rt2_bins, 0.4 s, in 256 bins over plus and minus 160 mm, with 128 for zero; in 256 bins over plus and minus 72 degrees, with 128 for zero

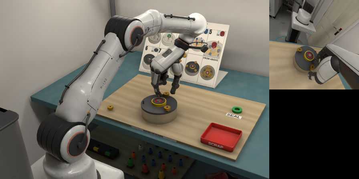R 618 -34 87, -1 0 -100, -79 61 0, 21, tips 21 37 177, 22 97 178, 9 62 105, -14 57 94, -30 55 85. Base. Camera -450 -595 776, 72 49 -49, 53 -85 -6

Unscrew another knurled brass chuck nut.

0 128 128 128 128 128 128 234 128 132 128 128 124 128 128 128 128 128 128 128 128 128 128 128 128 128
